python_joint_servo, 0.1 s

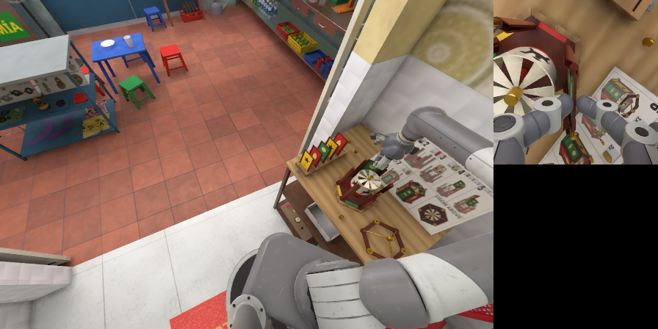R joints 58 70 72 91 130 -81 -122, 680 -158 190, 8 -1 -100, 99 -12 8, 2, tips 0 -15 176, 30 100 175, 0 11 178, -30 99 175. Torso joints 858. Base. Camera 23 184 924, 47 22 -86, 41 -91 -1
arm.servo_j([1.017, 1.227, 1.263, 1.593, 2.271, -1.413, -2.130])
arm.gripper.move(0.002)
arm.move_thumb(0.000, -0.015, 0.176)
arm.move_index(0.030, 0.100, 0.175)
arm.move_middle(0.000, 0.011, 0.178)
arm.move_ring(-0.030, 0.099, 0.175)
torso.move(0.858)
base.move(0.000, 0.000, 0.000)

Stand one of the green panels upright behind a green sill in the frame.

arm.servo_j([0.977, 1.180, 1.268, 1.579, 2.328, -1.437, -2.054])
arm.gripper.move(0.019)
arm.move_thumb(0.000, -0.028, 0.176)
arm.move_index(0.030, 0.112, 0.168)
arm.move_middle(0.000, 0.024, 0.178)
arm.move_ring(-0.030, 0.111, 0.167)
